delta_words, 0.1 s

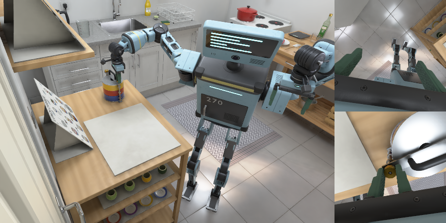R -266 797 1324, 0 100 0, -46 0 89, 23. L 505 535 753, 0 100 0, -91 0 41, 110. Base. Camera 970, 4 62 79, 100 -6 0

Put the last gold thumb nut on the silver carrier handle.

R left 1 cw 27 close 22 L left 1 B500500500
